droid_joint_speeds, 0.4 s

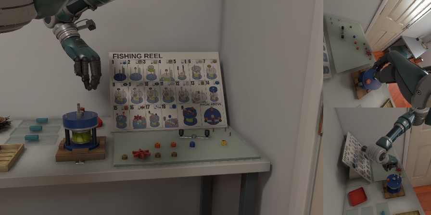R joints 105 33 -118 78 -76 111 -2, 535 -240 193, 1 -2 -100, -74 -67 1, 3, tips 14 38 124, 24 56 125, 6 56 125, -10 40 66, -21 39 59. Torso joints 769. Base. Camera -369 -320 361, 96 -14 -26, -14 -99 1

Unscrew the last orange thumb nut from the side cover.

[-0.24, 0.04, 0.20, -0.55, 0.80, -0.15, 1.51, 0.97, 0.000, 0.000, 0.000, 0.000, 0.000, 0.000, 0.000, 0.000, 0.000, 0.000, 0.000, 0.000, 0.000, 0.000, 0.000, 0.000, 0.000, 0.000, 0.000]
